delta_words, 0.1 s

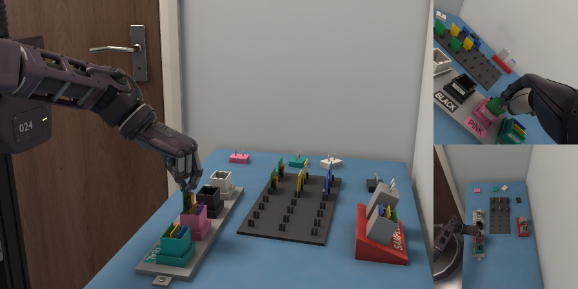R -57 305 762, 15 99 -3, 97 -15 -21, 0, tips 13 37 104, 20 45 105, 6 44 105, -8 35 48, -18 34 43. Base. Camera 400, 0 29 96, 100 2 0

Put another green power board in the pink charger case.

R left 1 down 16 tipaway 0t507539471i495479487m497479486r500500500l500500500 B500500500
